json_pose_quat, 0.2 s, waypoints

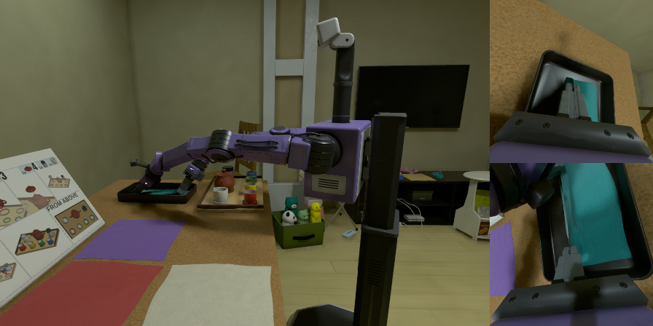R 648 201 36, 38 46 -80, 36 -87 -33, 2. L 825 277 35, 74 4 -68, 36 -87 34, 2. Base. Camera -134 1045 410, 48 -85 -22, -87 -49 -1
{"right": {"position": [0.648, 0.201, 0.036], "rotation": [0.211, -0.938, -0.141, -0.234], "gripper": 0.002}, "left": {"position": [0.825, 0.277, 0.035], "rotation": [0.085, 0.882, 0.244, 0.393], "gripper": 0.002}, "base": [0.000, 0.000, 0.000]}

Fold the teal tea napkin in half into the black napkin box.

{"right": {"position": [0.645, 0.205, 0.034], "rotation": [0.215, -0.938, -0.141, -0.233]}, "left": {"position": [0.823, 0.282, 0.033], "rotation": [0.078, 0.883, 0.241, 0.395]}, "base": [0.000, 0.000, -0.001]}
